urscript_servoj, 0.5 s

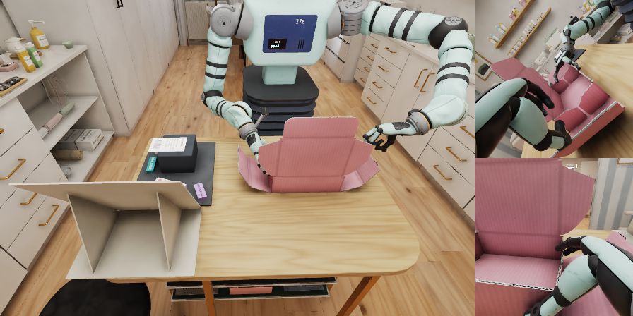R joints 6 13 -18 112 32 -53 64, 474 -84 45, 26 69 -67, 96 -23 14, 81, tips 12 -14 101, 21 94 100, 2 101 99. L joints 78 65 -95 79 -29 60 62, 509 197 118, 2 -35 -94, -2 94 -35, 13, tips 14 -21 90, 14 -58 91, 5 -37 62. Torso joints 278. Base. Camera 1079 -215 565, -77 2 -64, 3 100 0
servoj([0.1112, 0.2351, -0.3073, 1.9515, 0.5644, -0.9234, 1.1130]) # right
rq_move(0) # right
set_thumb([0.012, -0.014, 0.101]) # right
set_index([0.021, 0.094, 0.100]) # right
set_middle([0.002, 0.101, 0.099]) # right
servoj([1.3606, 1.1286, -1.6550, 1.3729, -0.5062, 1.0482, 1.0740]) # left
rq_move(213) # left
set_thumb([0.014, -0.021, 0.090]) # left
set_index([0.014, -0.058, 0.091]) # left
set_middle([0.005, -0.037, 0.062]) # left
set_torso([0.278])
set_base([0.000, 0.000, 0.0000])

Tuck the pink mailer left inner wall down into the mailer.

servoj([0.1129, 0.2356, -0.3075, 1.9472, 0.5705, -0.9275, 1.1154]) # right
set_thumb([0.013, -0.013, 0.101]) # right
set_index([0.018, 0.094, 0.101]) # right
set_middle([0.004, 0.097, 0.101]) # right
servoj([1.2272, 1.0640, -1.6526, 1.0699, -0.5664, 1.3296, 0.7912]) # left
rq_move(211) # left
set_index([0.014, -0.057, 0.091]) # left
